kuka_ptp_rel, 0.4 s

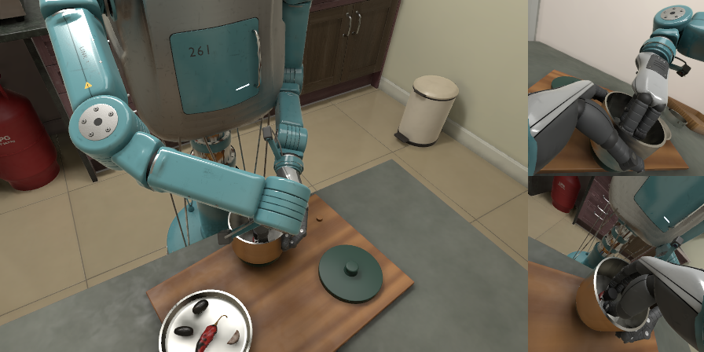R joints 70 9 -74 55 95 -102 -117, 450 -66 69, 0 1 -100, -95 30 0, 27, tips 14 26 124, 24 68 125, 6 69 125. L joints 0 1 -29 103 9 -22 66, 452 -52 75, 29 -89 -34, -95 -31 0, 96, tips 16 22 118, 21 -102 125, 4 -98 127. Torso joints 312. Base. Camera 818 -258 633, -62 34 -70, 47 88 0

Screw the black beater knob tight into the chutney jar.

R: PTP_REL {A1 7.68, A2 -9.95, A3 -19.14, A4 -3.84, A5 -3.47, A6 -7.46, A7 -38.12}
R: GRIP(28.3)
L: PTP_REL {A1 0.05, A2 -0.03, A3 -0.01, A4 -0.13, A5 0.00, A6 0.04, A7 0.00}
L: GRIP(92.6)
